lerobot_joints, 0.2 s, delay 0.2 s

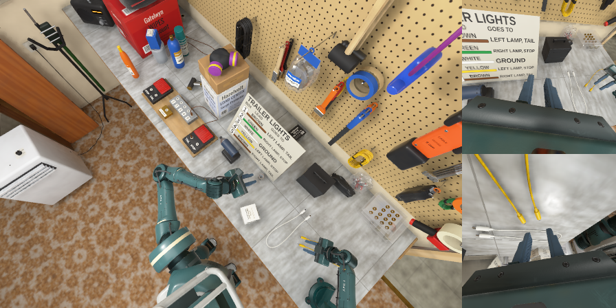R joints 94 39 -115 71 -44 73 79, 503 -187 69, -26 48 -83, -88 -48 0, 30. L joints 60 62 -34 132 63 -81 -140, 474 220 299, 76 -24 -60, -32 -95 -2, 22. Torso joints 504. Base. Camera 263 119 1274, 21 24 -95, 76 -65 0
{"right_j1.pos": 94.3, "right_j2.pos": 39.2, "right_j3.pos": -114.7, "right_j4.pos": 71.4, "right_j5.pos": -44.2, "right_j6.pos": 73.2, "right_j7.pos": 79.4, "right_grip.pos": 28, "left_j1.pos": 60.4, "left_j2.pos": 62.2, "left_j3.pos": -34.0, "left_j4.pos": 132.2, "left_j5.pos": 62.6, "left_j6.pos": -81.0, "left_j7.pos": -140.5, "left_grip.pos": 20, "t1.pos": 504.5, "forward.pos": 0.0, "left.pos": 0.0, "turn_left.pos": 0.0}

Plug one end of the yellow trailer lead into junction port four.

{"right_j1.pos": 93.4, "right_j2.pos": 39.0, "right_j3.pos": -114.8, "right_j4.pos": 71.3, "right_j5.pos": -44.4, "right_j6.pos": 72.6, "right_j7.pos": 79.0, "right_grip.pos": 28, "left_j1.pos": 60.4, "left_j2.pos": 62.1, "left_j3.pos": -34.0, "left_j4.pos": 132.2, "left_j5.pos": 62.6, "left_j6.pos": -81.0, "left_j7.pos": -140.5, "left_grip.pos": 20, "t1.pos": 504.4, "forward.pos": 0.0, "left.pos": 0.2, "turn_left.pos": 0.0}
